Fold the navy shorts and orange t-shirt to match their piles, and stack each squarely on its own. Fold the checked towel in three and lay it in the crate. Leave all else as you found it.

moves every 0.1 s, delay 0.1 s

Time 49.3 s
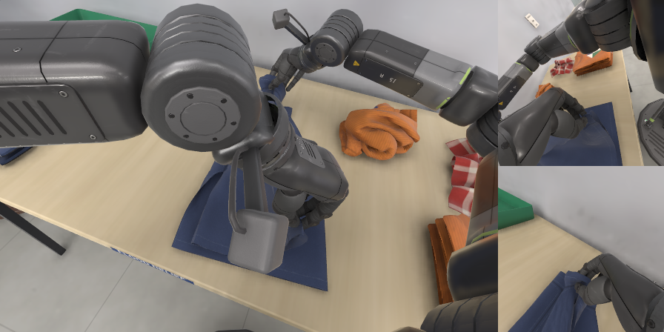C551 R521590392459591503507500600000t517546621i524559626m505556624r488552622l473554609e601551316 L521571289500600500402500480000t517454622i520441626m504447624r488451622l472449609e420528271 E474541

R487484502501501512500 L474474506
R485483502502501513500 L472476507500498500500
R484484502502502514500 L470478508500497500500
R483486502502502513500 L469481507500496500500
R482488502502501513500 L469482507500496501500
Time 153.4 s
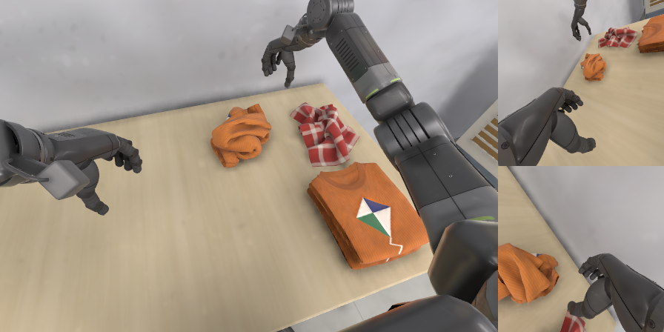C552 R521598409500600501432499573060t515509624i521584625m504585625r487585622l472587609e572576328 L449585307500600500473500404069t515495624i521411625m504411625r487411621l473412610e372538246 E483549

hold
hold
hold
hold
R501499496501497502500r500499500l500499500
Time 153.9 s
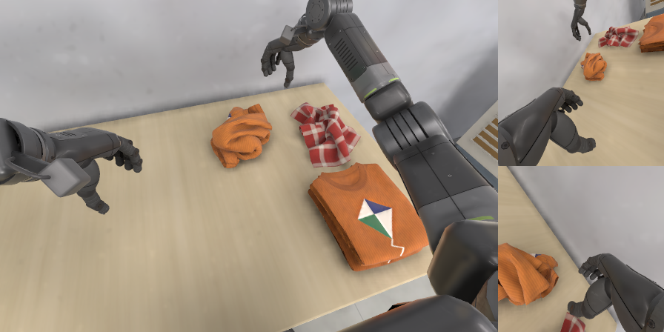C553 R521599408500600500432500573060t515509624i521584625m504585625r487585622l472587609e572576327 L449586307500600500473500404069t515495624i521411625m504411625r487411621l473412610e373538245 E483549

R502500492502494504500t500501500i500499500
R505500488502492506500m500499500
R505500486503489507500t500502500i500498500m500498500r500498500l500499500
R506501486504488508500t500505500i500498500
R505503487504488509500t500502500m500498500l500499500
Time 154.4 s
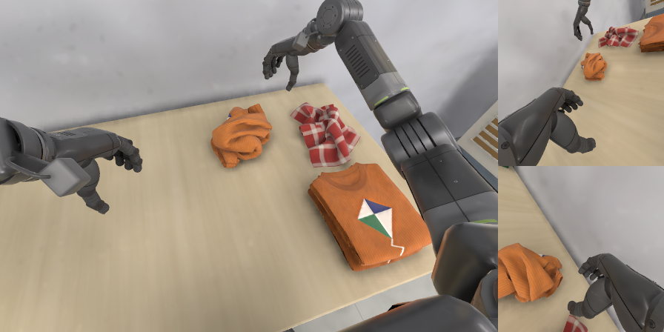C553 R523599404492600503424492565059t515510624i521583625m504584625r487584622l472586609e578580324 L449586307500600500473500404069t515495624i521411625m504411625r487411621l473412610e373538245 E483549

R504503489504488509500l500499500
R502504491504487508500r500499500l500499500
R502505492503487508500i500499500m500499500
R501506493503487508500r500498500l500499500
R501507493503487509500t500505500i500498500m500499500
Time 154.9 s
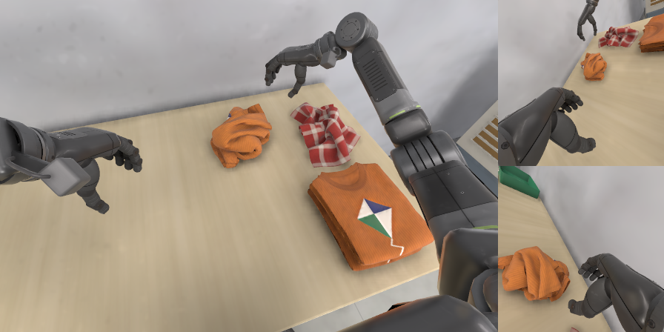C553 R524602400476597507414476545055t515512624i521582625m504582625r487582622l473584609e582586320 L449586307500600500473500404069t515495624i521411625m504411625r487411621l473412610e373538245 E483549

R500508494504488509500t500502500m500498500r500498500l500499500
R500509495504488508500t500504500i500498500l500499500
R499510496504487508500t500499500
R499510497504487508500r500499500l500499500
R499511498503488508500t500499500r500499500l500499500
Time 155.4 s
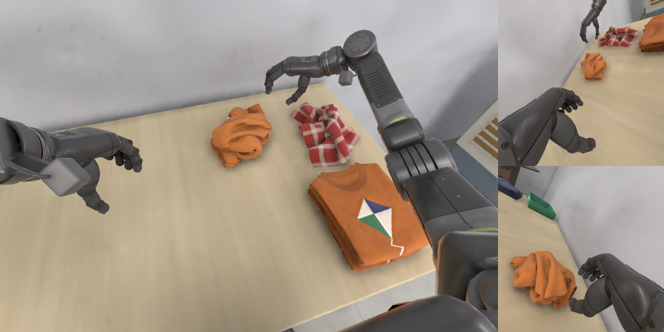C553 R523607397460591505411460523049t515515624i521580625m504580625r487580622l473582609e580589319 L449586307500600500473500404069t515495624i521411625m504411625r487411621l473412610e373538245 E483549

R498512498503488508500i500499500m500499500l500499500
R497513498504488508500t500501500
R493516498503491506500
R489518498502495503500
R488520499
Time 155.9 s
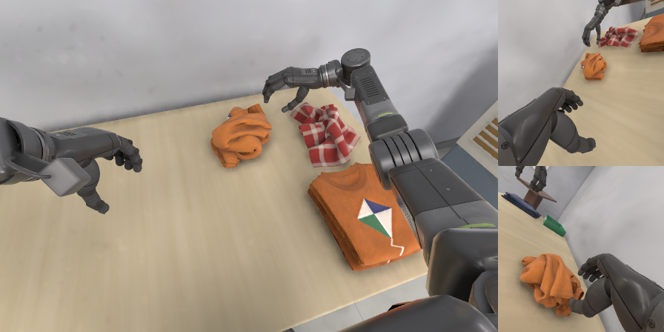C553 R521614396446584501416446502049t515515624i521579625m504579625r487580622l473581609e571586323 L449586307500600500473500404069t515495624i521411625m504411625r487411621l473412610e373538245 E483549

R488517499
R491513499
R494509499
R497503500
hold
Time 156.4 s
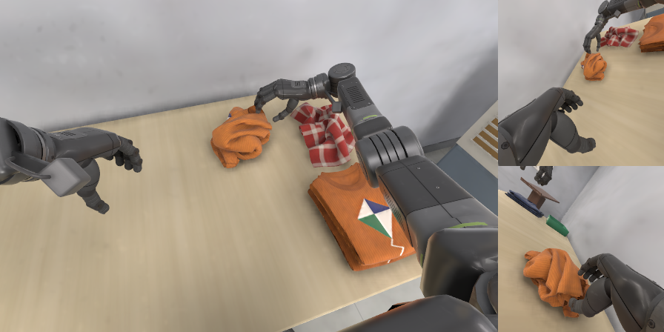C553 R516622396446584500416446500049t515515624i521579625m504579625r487580622l473581609e566586324 L449586307500600500473500404069t515495624i521411625m504411625r487411621l473412610e373538245 E483549

hold
hold
R498501499m500499500r500499500l500499500
R496504500
R494507501t500505500i500497500
R493508502t500501500i500499500m500499500r500499500
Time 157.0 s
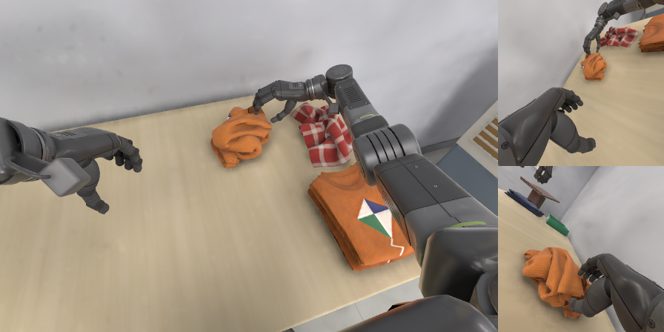C553 R515624397446584500416446500048t515515624i521579625m504578625r487579622l473581609e564585325 L449586307500600500473500404069t515495624i521411625m504411625r487411621l473412610e373538245 E483549

R493506501
R495503499e484477510
Re489481507
hold
hold
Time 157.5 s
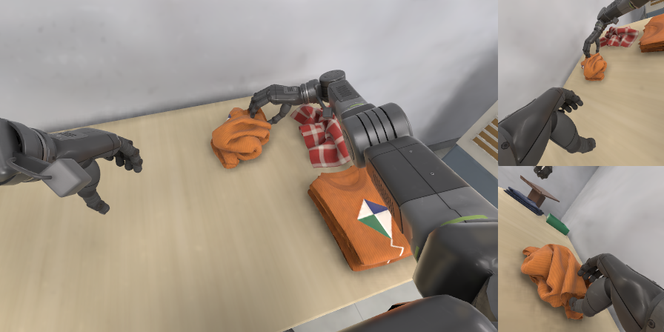C552 R512627397445584500416445500046t515516624i521577625m504577625r487578622l473581609e557577329 L449586307500600500473500404069t515495624i521411625m504411625r487411621l473412610e373538245 E483549

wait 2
Rt500501500i500499500m500498500r500498500
Rt500503500m500499500r500494500l500494500
Rt501512498i500494499m500497499
Rt501520496i500489498m500495498r500495500l500494500
Rt501521495i500488498m500493498r500497500l500496500
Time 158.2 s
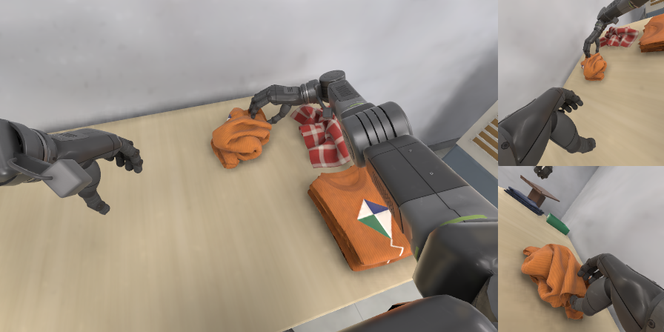C552 R512627397446584500416446500037t516523623i521574625m504575625r487573622l472575609e557577329 L449586307500600500473500404069t515495624i521411625m504411625r487411621l473412610e373538245 E483549

Rt501518495i500489498m500493499r500496500l500496500
Rt501512497i500492499m500493500r500495500l500495500
Rt500506499i500494499m500494500r500494500l500495500
Rt500503500i500496500m500495500r500495500l500495500
Ri500496500m500496500r500495500l500495500
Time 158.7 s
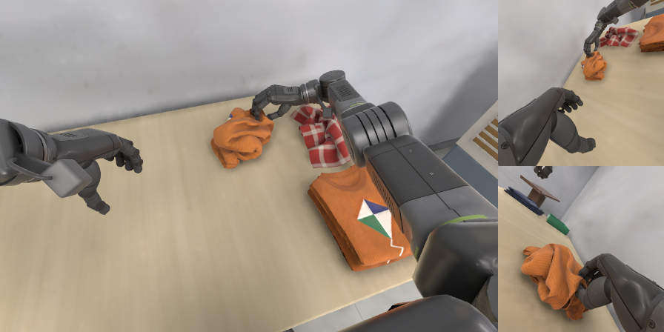C552 R512627397446584500416446500004t517544619i521561623m504564623r487565622l472568609e557577329 L449586307500600500473500404069t515495624i521411625m504411625r487411621l473412610e373538245 E483549

Rt500503500i500495500m500497500r500496500l500495500
Rt500505499i500494499m500496500r500496500l500495500
Rt500507498i500493498m500496499r500496500
Rt501511496i499490497m500495499r500496500l500497500
Rt501513495i499489497m500495499l500497500
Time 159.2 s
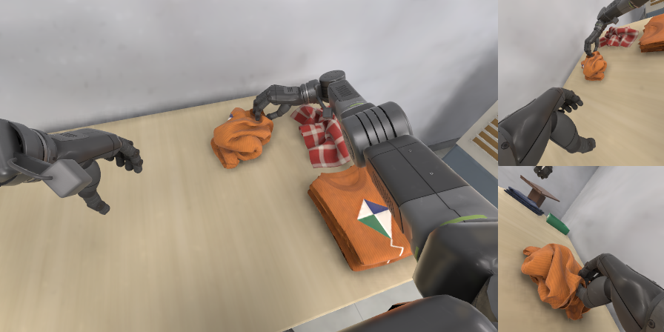C552 R512627397446584500416446500000t517544620i521559624m504560624r487560622l472562609e557577329 L449586307500600500473500404069t515495624i521411625m504411625r487411621l473412610e373538245 E483549

Rt502515493i499487496m501494499r500498500
Rt502517492i500486495m501494498r500498500l500497500
Rt502518492i500485495m501494498r500497500
Rt502518491m500494498l500498500
Rt501518491i499484494m500493498r500498500l500498500
Rt501519491i498483494r500498500
Rm500493497l500498500
Rt502520490
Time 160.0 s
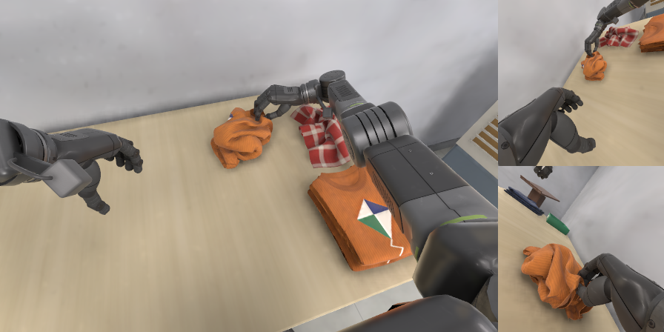C552 R512627397446584500416446500000t517545621i521560625m504556624r487554622l472556610e557577329 L449586307500600500473500404069t515495624i521411625m504411625r487411621l473412610e373538245 E483549

Rt502521490i500482493m500493497r500498500l501498500
hold
hold
Ri498481493m501493498
hold
R500499499t501521489m501493497l500499500
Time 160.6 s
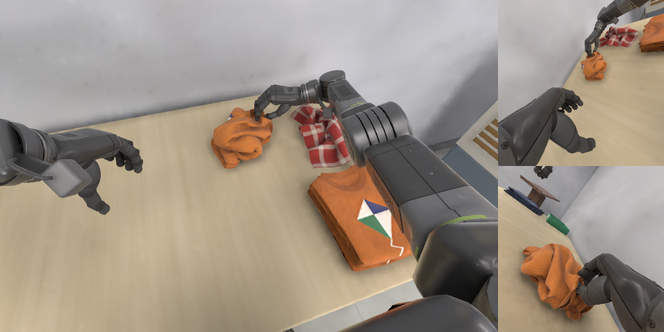C552 R512627397446584500416446500000t518545621i521560626m504555624r487552622l473554610e557577329 L449586307500600500473500404069t515495624i521411625m504411625r487411621l473412610e373538245 E483549

R501497501500501499500i500480492r500499500e508515496
R501493500500503498500t502522489
R500489494500504498500
R498481488500506498500
R497475487500508497500
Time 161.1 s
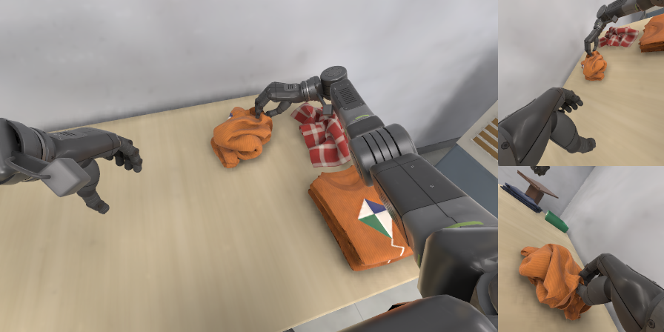C553 R512625397448585502415448503000t517545622i519560626m504554624r487551622l473553610e565588323 L449586307500600500473500404069t515495624i521411625m504411625r487411621l473412610e373538244 E483549

R495471487500509496500
R494471487500510496500
R494471486499510497500
R495473487499510498500
R494473487499510499500
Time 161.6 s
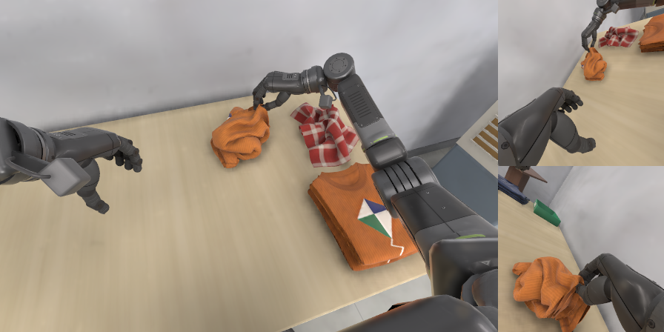C552 R510612391455589510413454518000t517545622i519560626m504554624r487551622l473553610e577598315 L449586307500600500473500404069t515495624i521411625m504411625r487411621l473412610e373538245 E483549

R493474486500509499500
R493473485500509499500e514497496
R493474486499509499500e513495498
R493476488499508499500
R493479489500507499500
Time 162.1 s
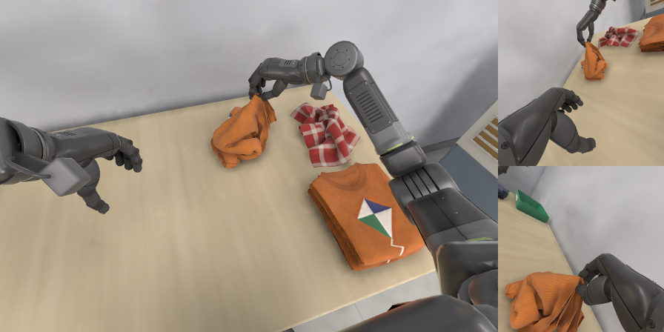C552 R507598385460590516416456533000t517545622i519560626m504554624r487551622l473553610e585597312 L449586307500600500473500404069t515495624i521411625m504411625r487411621l473412610e373538245 E483549

R495484491500505500500
R497488493500504500500
R499493496
hold
R500498499
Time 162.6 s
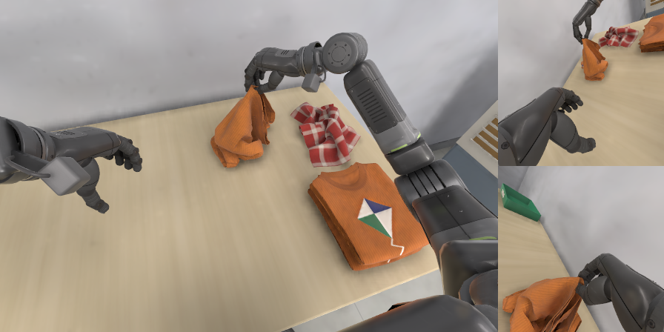C553 R505591381462590520419457541000t517545622i519560626m504554624r487551622l473553610e587596312 L449586307500600500473500404069t515495624i521411625m504411625r487411621l473412610e373538245 E483549

hold
hold
hold
hold
hold
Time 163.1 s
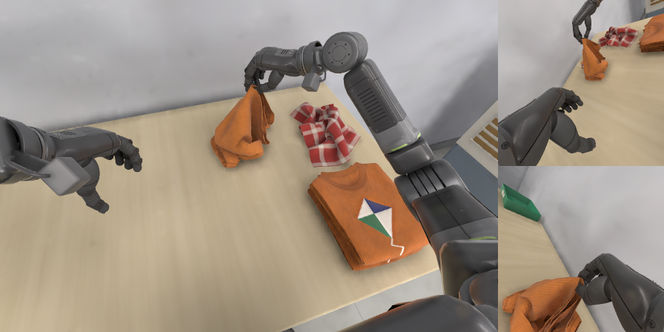C553 R505591381462590519419457541000t517545622i519560626m504554624r487551622l473553610e586596312 L449586307500600500473500404069t515495624i521411625m504411625r487411621l473412610e373538245 E483549

hold
hold
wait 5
R498491495
R496481491
R493470486501501501500
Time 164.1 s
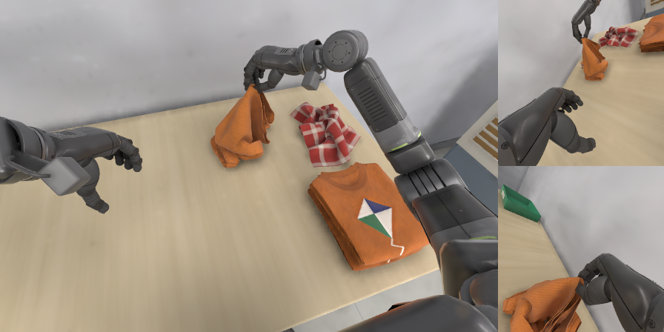C553 R504589380462590519419457541000t517545622i519560626m504554624r487551622l473553610e586596312 L449586307500600500473500404069t515495624i521411625m504411625r487411621l473412610e373538245 E483549

R491463483501501502500
R490458482501500502500
R490458482500499502500
R490458482501500502500
R490458483501500502500
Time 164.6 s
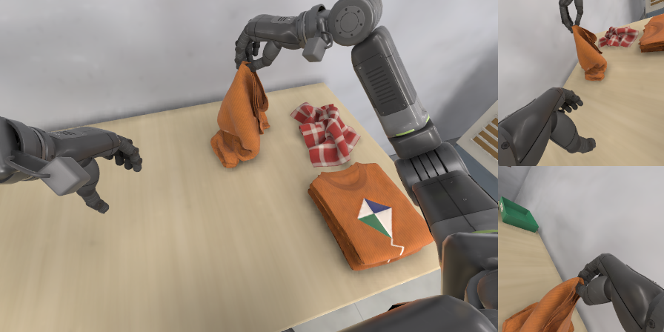C553 R500570372459589521421455541000t517545622i519560626m504554624r487551622l473553610e585589317 L449586307500600500473500404069t515495624i521411625m504411625r487411621l473412610e373538245 E483549

R490458483501500502500
R490457483501500502500
R491458484501500502500
R491458485501500503500
R490457485501500504500
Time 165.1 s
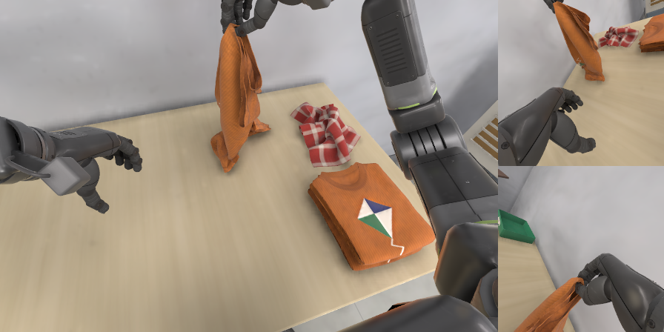C553 R494548364456587522423451540000t517545622i519560626m504554624r487551622l473553610e580579324 L449586307500600500473500404069t515495624i521411625m504411625r487411621l473412610e373538245 E483549

R491458485502500503500
R491457486502500503500
R491457486502500504500
R491458486502500504500
R491457486502500504500
